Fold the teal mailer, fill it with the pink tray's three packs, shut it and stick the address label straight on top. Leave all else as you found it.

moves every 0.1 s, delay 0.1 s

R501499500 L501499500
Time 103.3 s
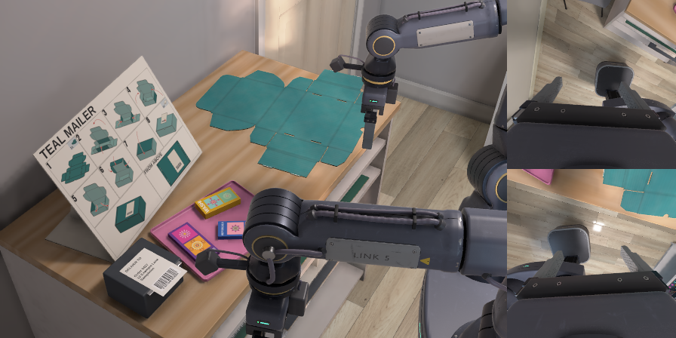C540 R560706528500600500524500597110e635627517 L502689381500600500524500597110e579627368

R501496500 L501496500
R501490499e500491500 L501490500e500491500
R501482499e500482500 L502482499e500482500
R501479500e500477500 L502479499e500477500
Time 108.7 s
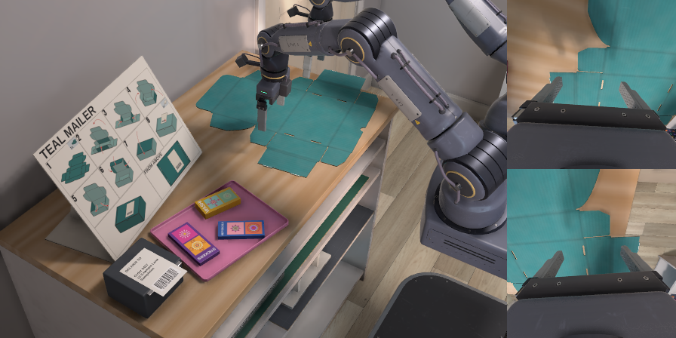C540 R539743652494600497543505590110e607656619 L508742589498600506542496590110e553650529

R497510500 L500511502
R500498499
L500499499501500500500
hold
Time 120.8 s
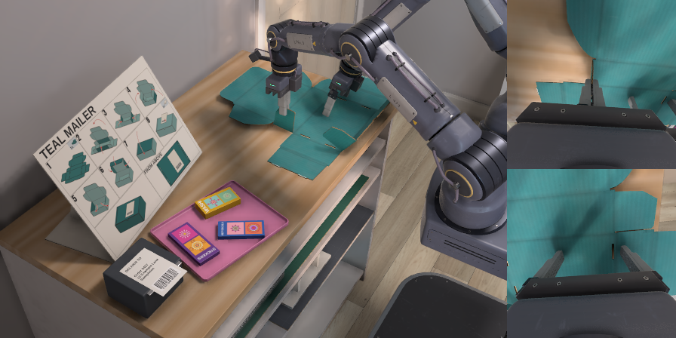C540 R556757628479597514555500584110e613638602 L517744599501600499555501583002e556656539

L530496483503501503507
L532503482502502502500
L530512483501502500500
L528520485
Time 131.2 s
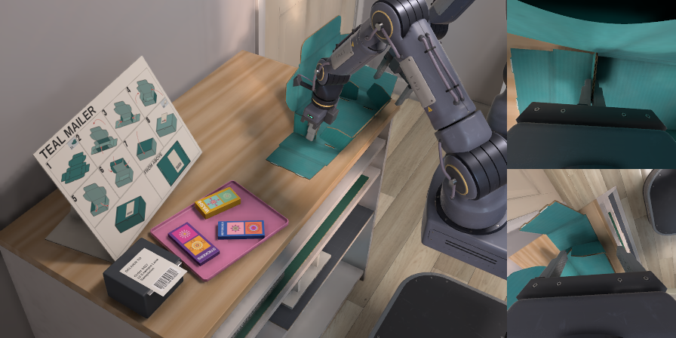C540 R592740622468594513550528418095e640618590 L535757588482598512557500582002e568641536

R521491536484485500500
R519496535484485502500
R518501535484485504500
R517504534485485505500
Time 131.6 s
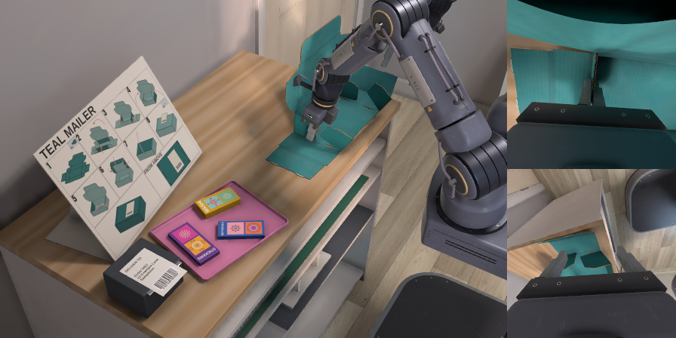C540 R600737637467593484567511426095e647622606 L535757588482598512557500582002e568641536

R516507532485485505500
R506523516485485506500
R494540498485487507500
R483544481490492504500
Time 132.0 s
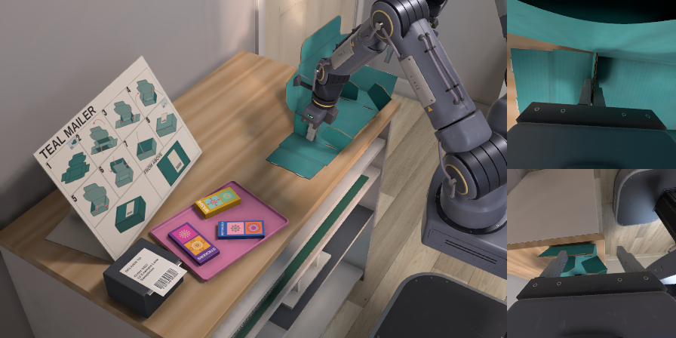C540 R606742649467584457581502441095e641635624 L535757588482598512557500582002e568641536

R479537472496496501500
R483521476
R491508485
R496494493501502500500
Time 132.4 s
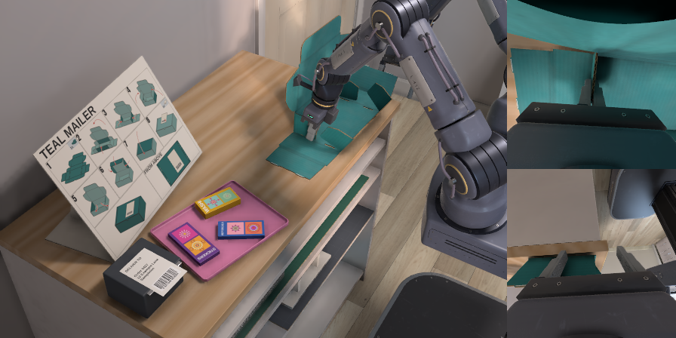C540 R599757641468578447586499448095e633646631 L535757588482598512557500582002e569641536

R497484494501504499500
R496477489506508498500
R495476482512513496500
R493478473520519494500
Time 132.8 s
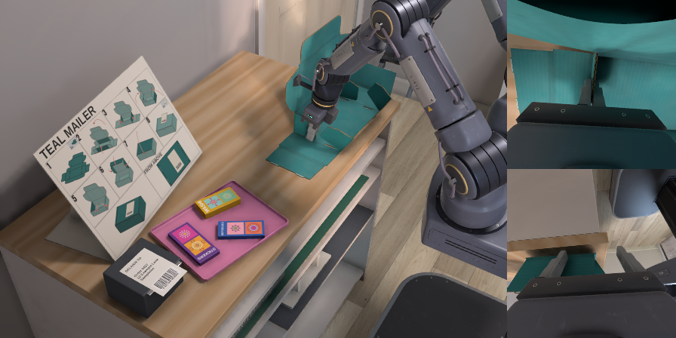C540 R597752638466581452582500443095e635640626 L535757588482598512557500582002e568641536

R493482468524524492500
R492488470523524494500
R490494476519521497500e507481462
R490497480516519498500e494488465
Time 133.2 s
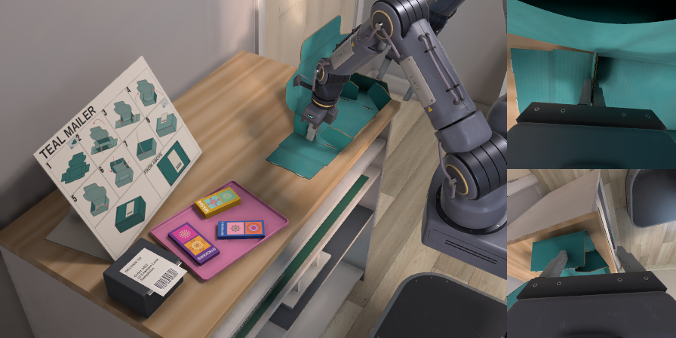C540 R594745627465593490561515422095e643623605 L535757588482598512557500582002e568641536

R486497485514516497500e475493455
R470496500511507493500e451503446
R457495513506500490500e442514451
R469496513502498492500
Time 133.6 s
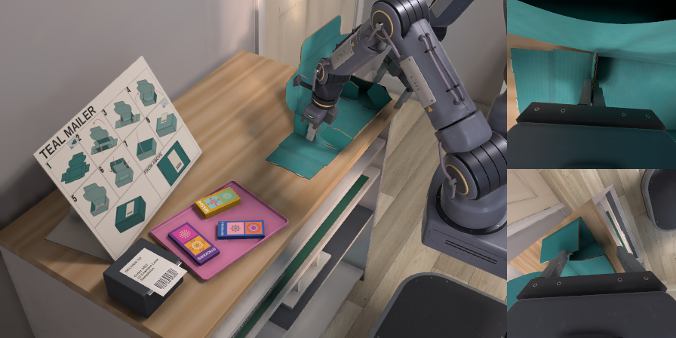C540 R587743622470594516545528415095e633620587 L535757588482598512557500582002e568641536

hold
R498500501
hold
R504499498501500502500
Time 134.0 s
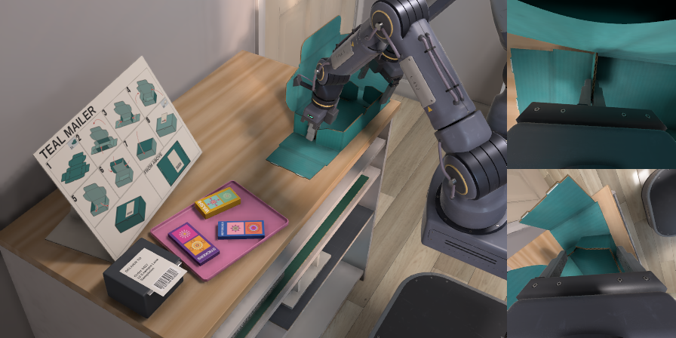C540 R580742625477596517549526417095e623623580 L535757588482598512556500583002e569641536

R524496491500499505500
R542493490497497507500
R543490509489490505500e556488543
R532488533482484502500e534502546
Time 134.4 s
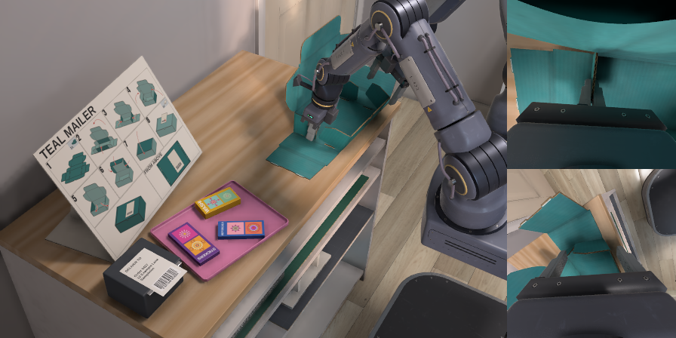C540 R588741622471594515549528417095e635619585 L535757588482598512556500583002e569641536

R525489546479481501500e509513545
R523495546479480503500e492522548
R522500545479480505500e483531554
R518510536480481507500e480540556 L501514497501500498500
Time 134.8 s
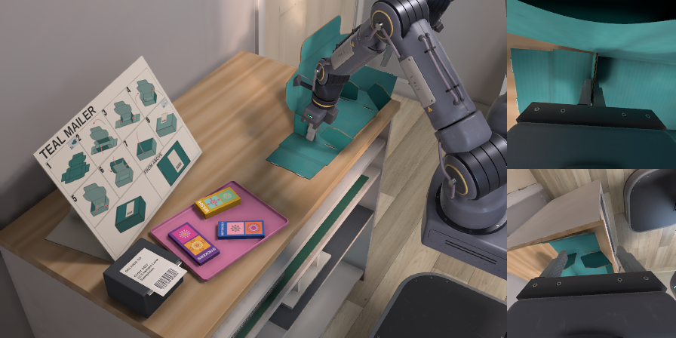C540 R600737638468593481568509427095e642623605 L535757588482598512556500583002e568641536

R506528516481482509500 L501514497503500496500
R493540495485486508500 L501514497506500495500
R486538482492492504500 L501514497507500494500
R482527475 L501514498506500494500
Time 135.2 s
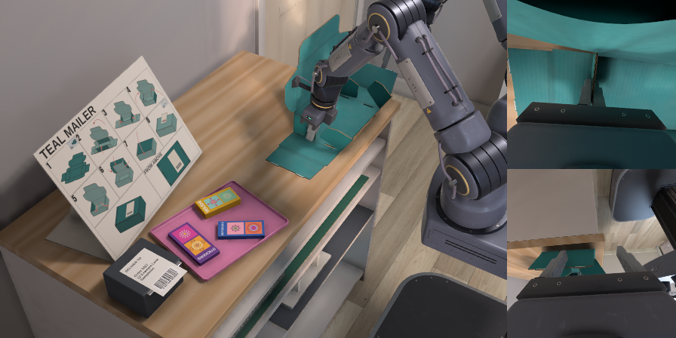C540 R603747647468580450584500446095e633641626 L535757588485597517557494582002e565640533

R479514470500500500500
R481505473 L502514498499500500500
R490500485 L502515498492500504500
L502512498489500506500
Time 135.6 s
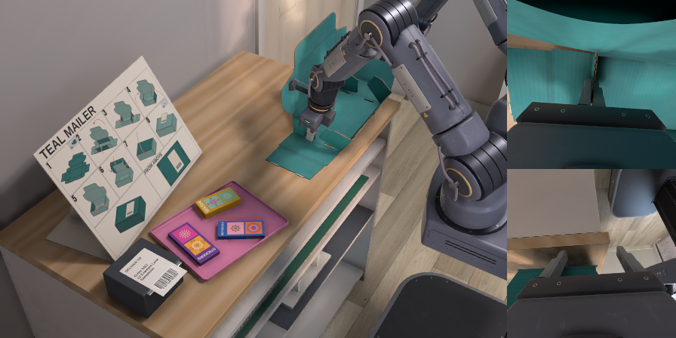C540 R595755636468579447585500448095e628644626 L535757588489597522556488582002e562641529

L502506499490500504500
L501501499491500500500
L500497499489501494500
L500495498490500491500
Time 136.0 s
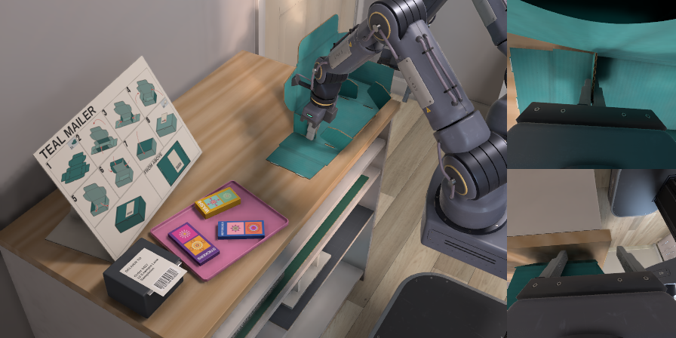C540 R594755635468579447585499448095e628643625 L535757589485598510556500583002e567641535

R500499499500500500500 L501497498494500495500
L501500497497500499500
hold
L500501498
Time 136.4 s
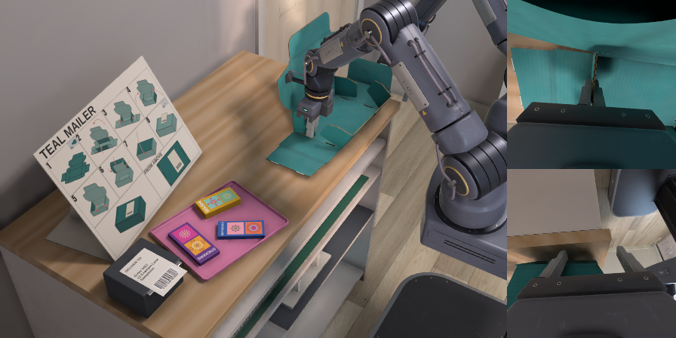C540 R595755635469579447585499448095e628643625 L535755589494600503556501583002e564644535

R500496498502501500500
R499486495504504499500
R497479489510511497500
R495478479519521494500
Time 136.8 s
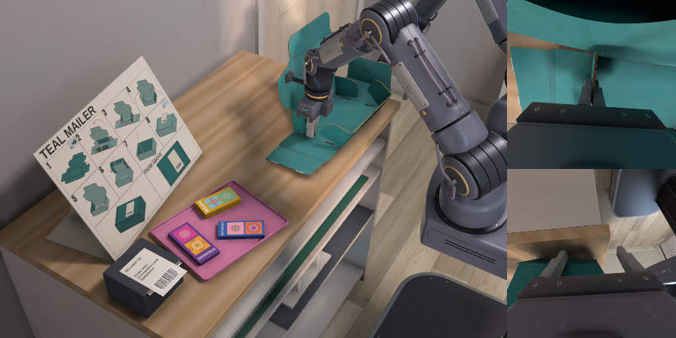C540 R594751634467581452583500444095e629640623 L535755589494600503556501583002e564644535

R495482473525528492500
R495488473524527493500 L500502497499501503500
R495493477522524495500e508478455 L500503498501501505500
R494495481519521496500e496487457 L500504499502500505500
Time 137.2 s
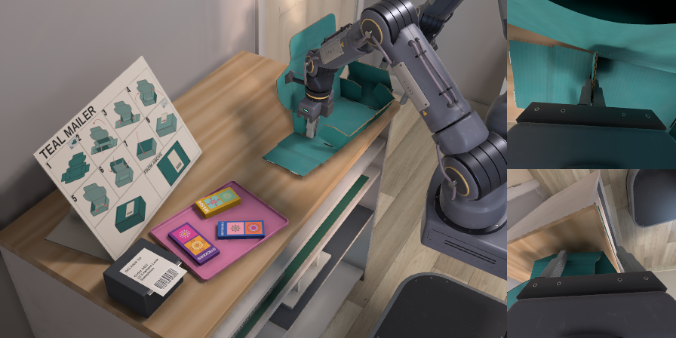C540 R592745624466594493558515420095e637623602 L535755589493600503556501583002e564644535

R491495487514514497500e485494460 L501506499503500506500
R487496495508505498500e480500468 L501509498505500507500
R486497502504501497500e480504477 L501512498505501506500
R484497505502500497500e480506482 L503514497502501502500
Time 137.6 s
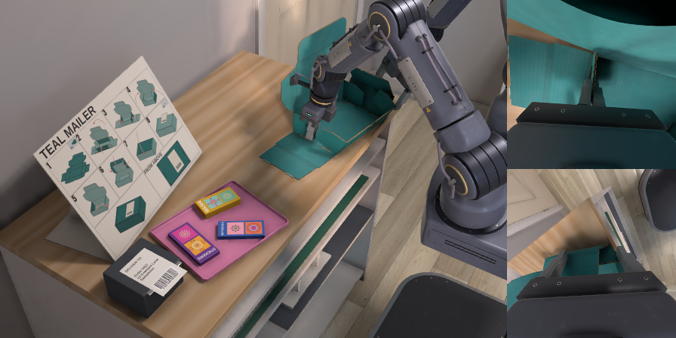C540 R589744620471595515545527415095e633620585 L534757589483598511556500583002e568641536

R479497510502499497500 L503513497500501499500
R473498515502498496500
R478499510
L505514498
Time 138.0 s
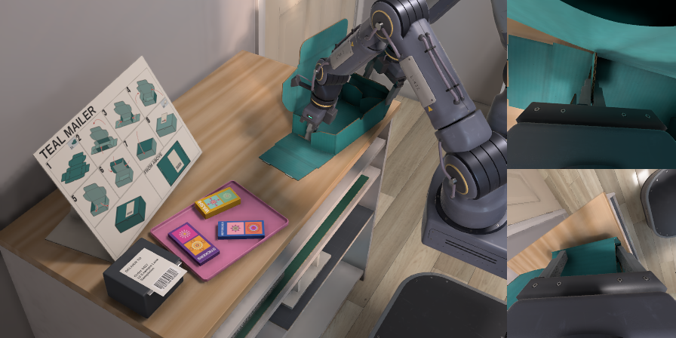C540 R582743625478596517549526417096e623623578 L533757588482598512554500584002e568641536

hold
hold
R503500500496499503500
R515502501492496504500
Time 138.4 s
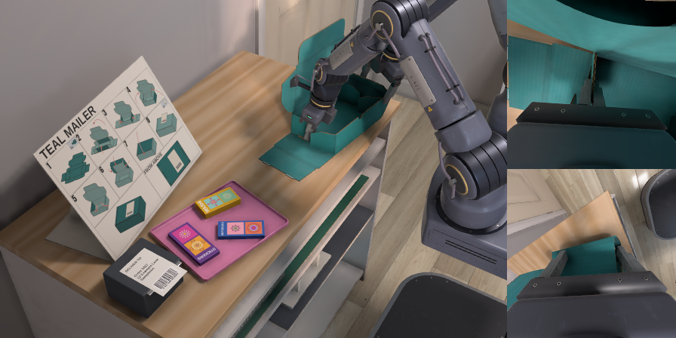C540 R581743625478596517550526418096e621624577 L533757588481598512553500585002e568641536

R527507506485491505500e530496555
R531510510479486507500e525505560
R531513512475483509500e510517559
R529517511474480511500e496530560
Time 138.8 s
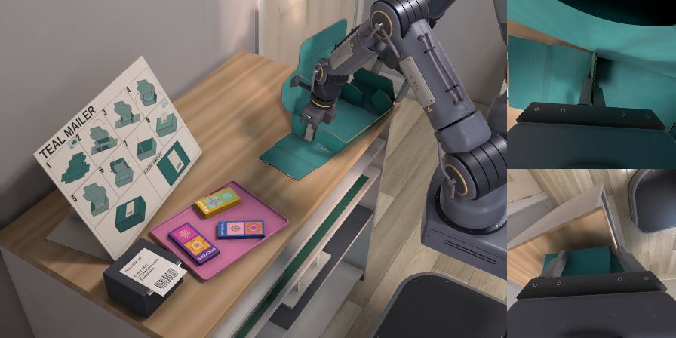C540 R591746628470595491561511422095e631623596 L534757588482598512555500583002e568641536

R523520508476480511500e490538558
R511520501482484509500
R500514493489489506500
R491504486495495503500
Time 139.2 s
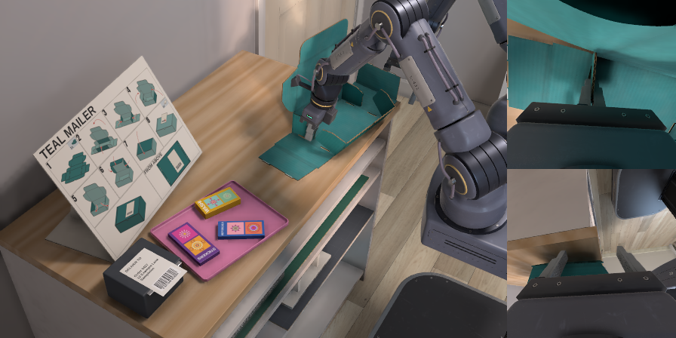C540 R599754631465582455578499438095e628636618 L534757588482598513556500583002e568641536

R489497485498499502500
R493496490
hold
hold
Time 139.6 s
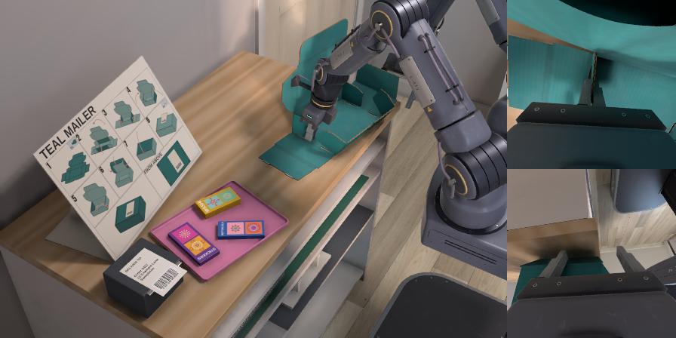C540 R596754627464580452580499440095e627638619 L534757588482598512556500583002e568641536

hold
R510502495500501500500
R520503490500503500500
R522501485
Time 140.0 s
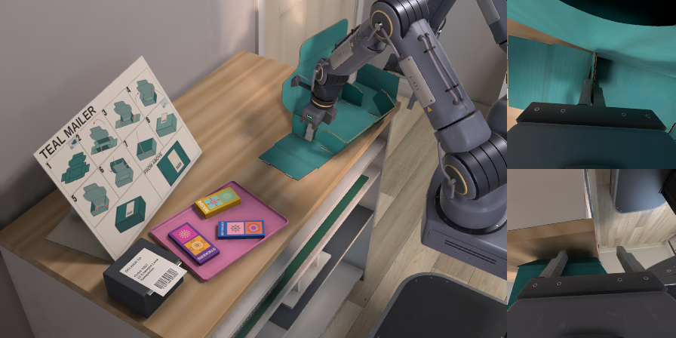C540 R598754625463580452579499439095e628638619 L534757588482598512556500583002e569641536

R515496483501502499500
R505488485504505498500
R497482489508510496500
R490482489513515493500
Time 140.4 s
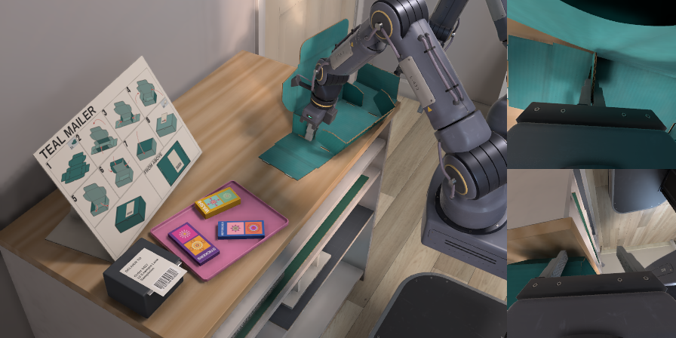C540 R603752619462582458575501433095e633633617 L534757588482598512556500583002e568641536

R486485487517519491500
R484488485519521491500
R484492486518520492500e502484457
R483495487517519493500e490490455
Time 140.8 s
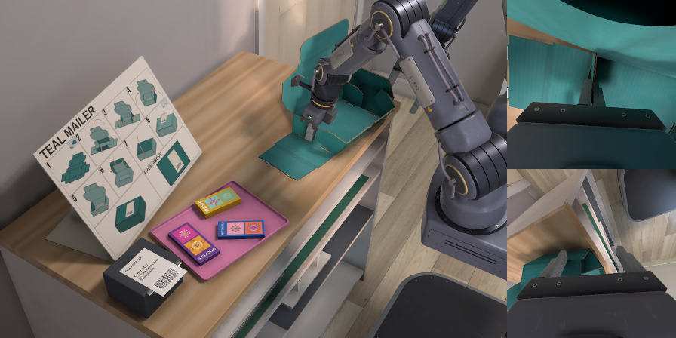C540 R597746614465593490554511417095e639621599 L534757588482598513556500583002e568641536

R483497489516517494500e476497444
R487497492512512496500e477500449
R493498496506505499500e488501474
Re497500494
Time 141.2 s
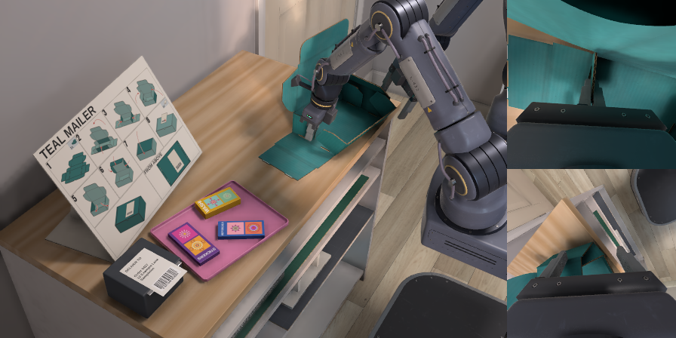C540 R592745610472595515537525410095e633619578 L534757588482598513556500583002e568641536

hold
hold
R493499505500499498500
R483498512501499495500
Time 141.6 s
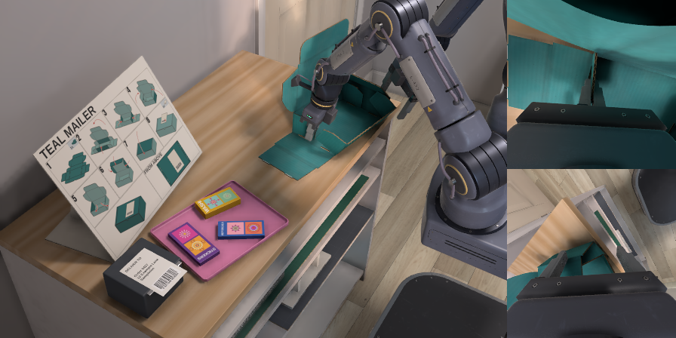C540 R591745610472595515536525410095e632619576 L534757588482598513556500583002e568641536

R476497515502499493500
R474496516502500493500
R481497512502500496500
R490499506
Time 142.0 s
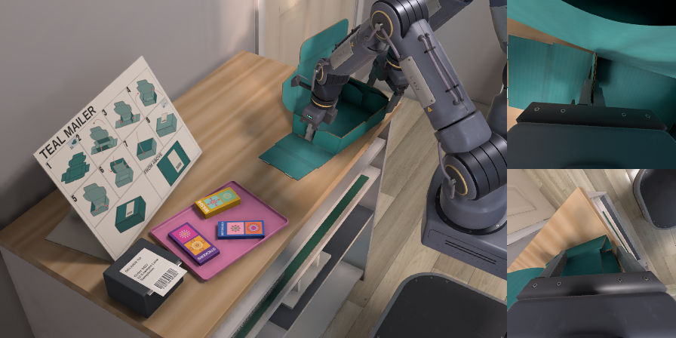C540 R583743616481597518539524411095e620625565 L534757588482598512555500583002e569641536

hold
hold
R494499497505486500500
R489498496507475498500
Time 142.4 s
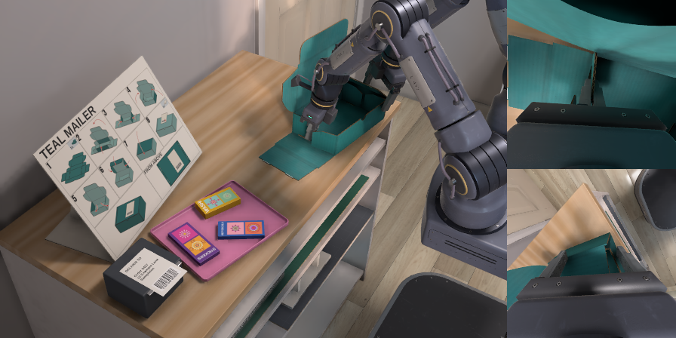C540 R581743617481596518541525412095e618627563 L534757588482598512555500583002e569641536

R491504497499480493500
R494509499491491488500
R497509500491497490500
R498509499495498495500
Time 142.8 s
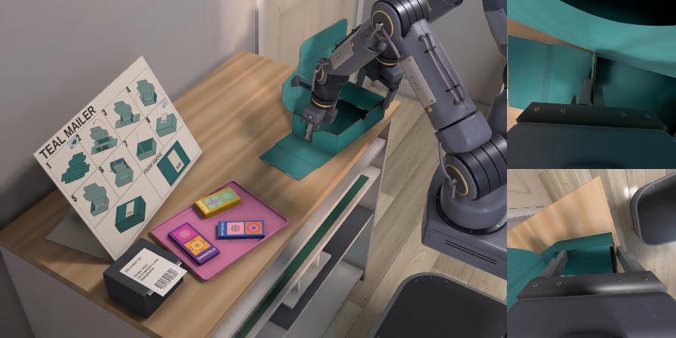C540 R579743616488598513562518423094e616628564 L534757588482598512555500584002e569641536

R497505497500495501500
R495500495503491503500
R491501491497485496500
R492505490491479488500
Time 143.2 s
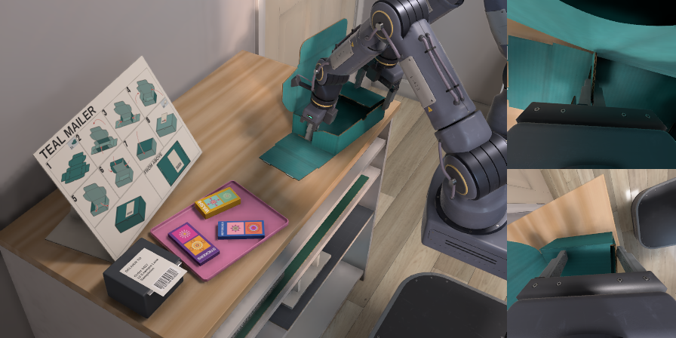C540 R577743615485598515567521429095e617628564 L534757588482598512555500584002e569641536

R500506495490473487500
R510506502492468490500
R514504508495463494500
R514503511498460497500
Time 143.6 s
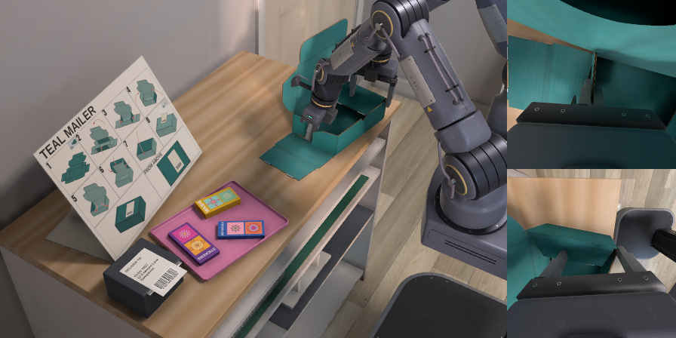C540 R578744615498600501592502460095e614629571 L534757588482598512555500583002e569641536

R511503514499459498500
R508503517500457498500
R503502519500456498500
R499502519500456499500
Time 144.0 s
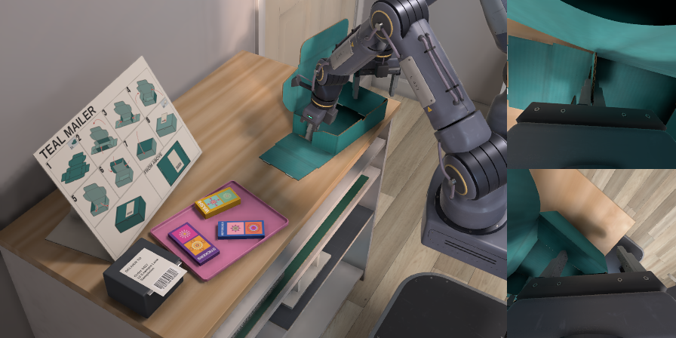C540 R581744621499600500598501520095e618627583 L534757588482598513556500583002e569641536

R495502517500457499500
R493503515501459499482
R491507505502474497500
R491513495504491496464
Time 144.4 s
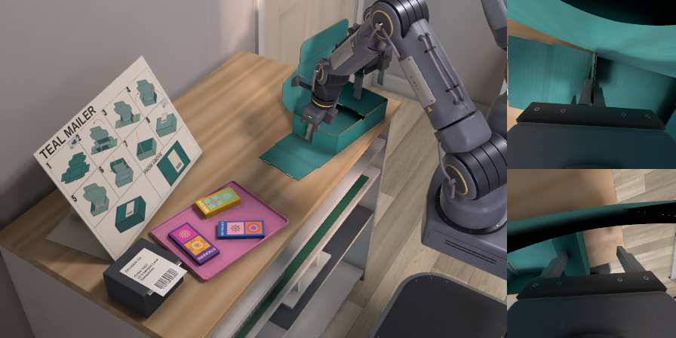C540 R578744628499600500570501571095e621628594 L534757588482598513556500583002e569641536

R491517489505498495500
R493518490505500496460
R494517491505500496460
R495516492504500496460
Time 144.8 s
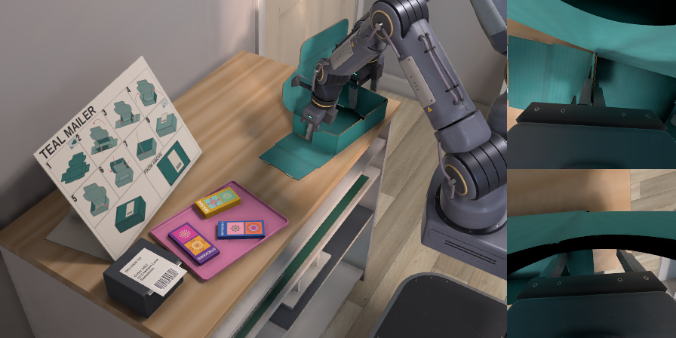C540 R574751624505600506568493573095e613632591 L534757588482598513556500583002e569641536

R499511496503500497500
R503505502502501499460
R506501505501500500460
R506498506500500500460
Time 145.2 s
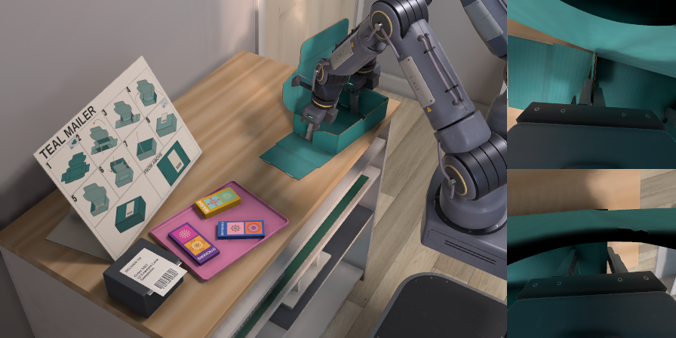C540 R574755623508599509568488573055e608636587 L534757589483598513556499583002e569641536

R505498505500500500460
R504497505500500500460
R503498503501500500490
R499499499501500499493
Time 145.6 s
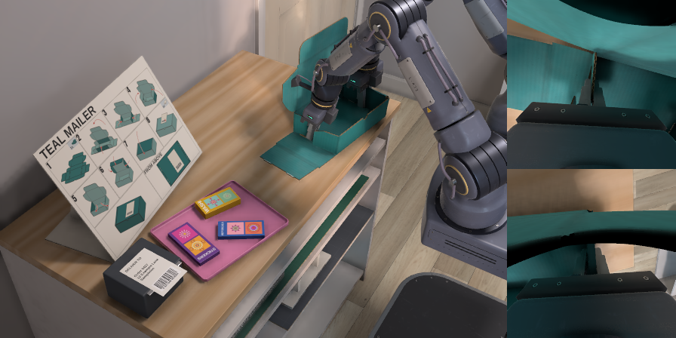C540 R576754625507599507568490573012e609635589 L535757589484598515556497583002e567641535

R499500499503500498494
R500500500504500497491
R500499500502499499483
hold
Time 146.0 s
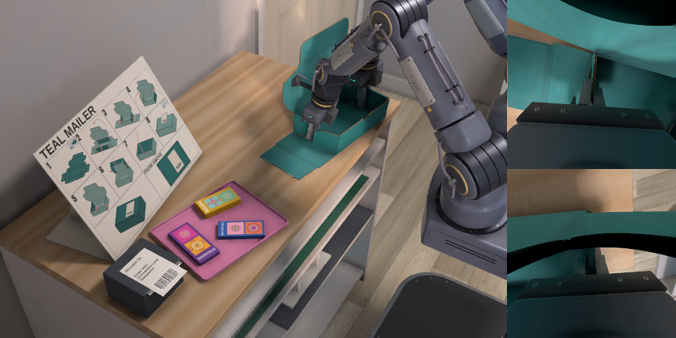C540 R575754625507600506568491573011e610635590 L535757589483598514556498583002e568641535

hold
R500501499
hold
hold
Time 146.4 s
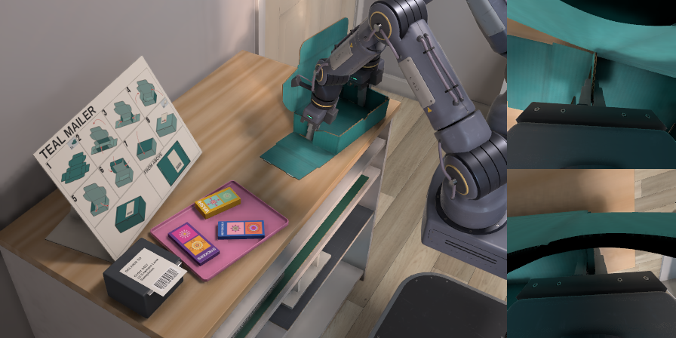C540 R575754625504600504568494573009e611634592 L535757589483598514556497583002e567641535

hold
R501505498501500500506 L501506496
R502506497497501504500 L501500496497501501518
R503505498498501503500 L502498497
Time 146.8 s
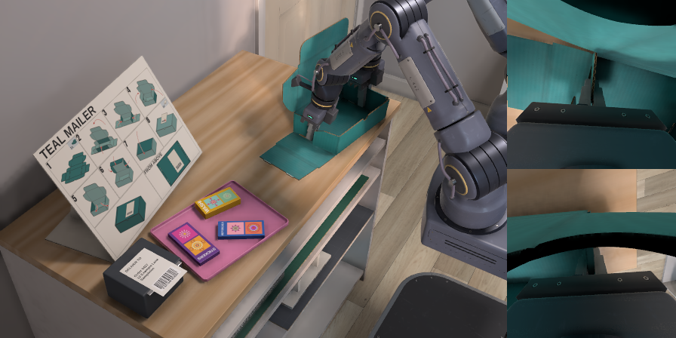C540 R575755624502600501569498573008e612634594 L535757589483598513556499583002e568641535

R502501499500500501500 L502498497
hold
hold
hold
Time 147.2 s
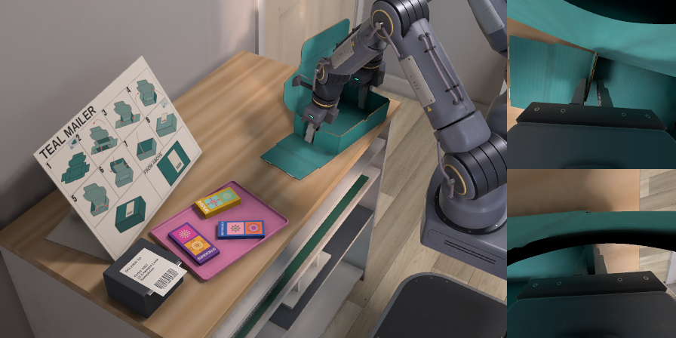C540 R575755624501600500569500573009e613634596 L535757588482598512556500583020e569640535

L500498500501502500500
R501506500e495504500 L500492501502509499500
R501511499500500501500e492507501 L501485502504515499500
R501516499 L502479503506512498500
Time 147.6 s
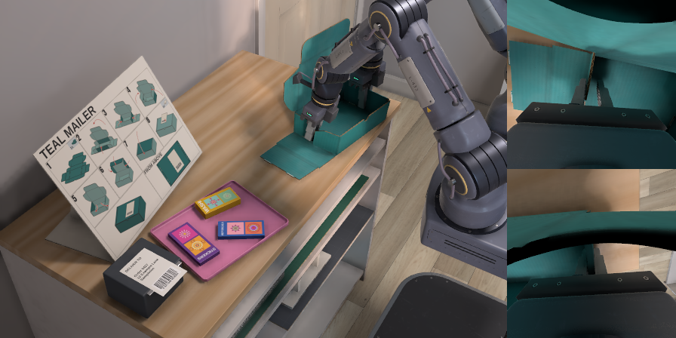C540 R576755624500600500569500573009e613634595 L535754588484598515563498578020e568639533

R501519499 L505478507508505497500
R501519499 L510484516508500499500
R502518499500500500490 L513493525507499504500
R501517499 L508499533506499506500
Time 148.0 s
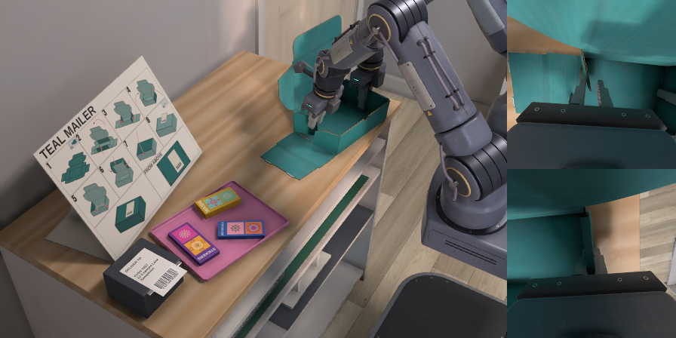C540 R575756624500600501569500572009e612635595 L538747593487596526568489572020e565636526

R501515498 L500499535506499506500
L494499527504499504500
L494499515502500502516
L502499494497501497500
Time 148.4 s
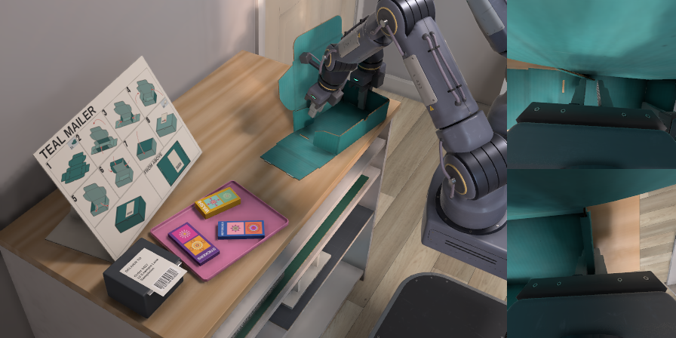C540 R575756624500600501569499572009e612635595 L538747605480592532568490572020e571638534

L508497476494501493500
L499497461492501492500
L487500453492501492500
L482501455492501492500
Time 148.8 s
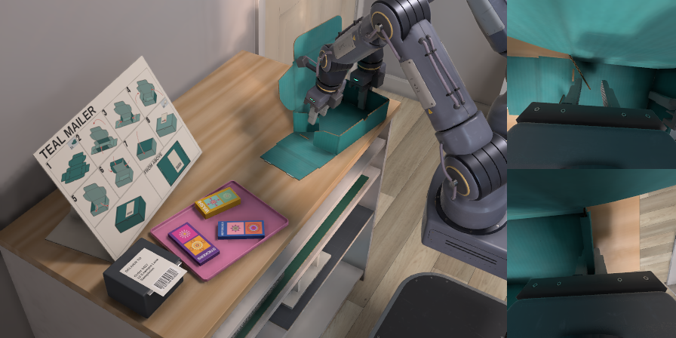C540 R575756624500600501569499572009e612635595 L538746594488596524568490572036e567636528

L486500462493501492500e478502474
L502500471494501493500
L518502480495501494484
L526502498495501496500
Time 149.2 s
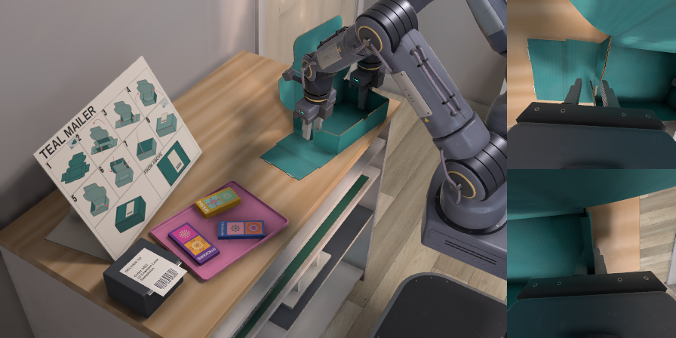C540 R575756624500600501569499572009e612635595 L535746579499599516568489572036e559636517

L524501514496501497500
L526501522496501496500
L529500520497500496500
L534500512496500496500
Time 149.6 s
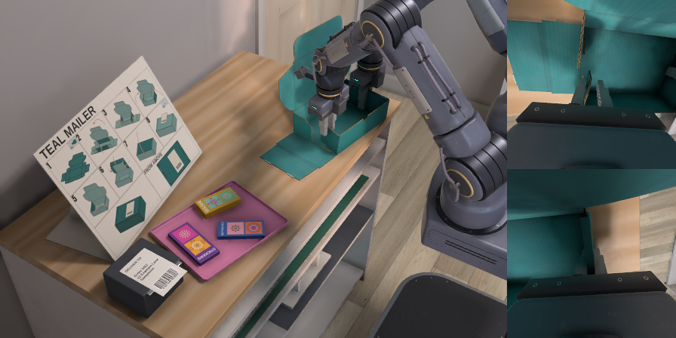C540 R575756624500600501569499572009e612635595 L546747584505599510569490572020e561636522

L534500503496501496500
L528500496497501497500
L515498495500501499500
L499490498503507500500
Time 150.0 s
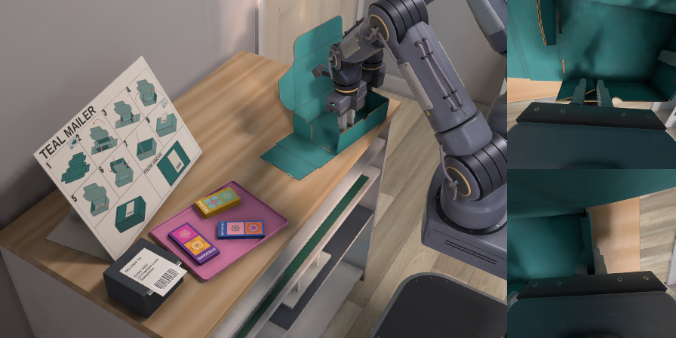C540 R575756624500600501569499572009e612635595 L558747585509599505569490572020e565636526

L485480501505516501500
L468471497508526503500
R501514499499500500500 L458471490510531503540
R498509502498498501500 L451484479511527501540
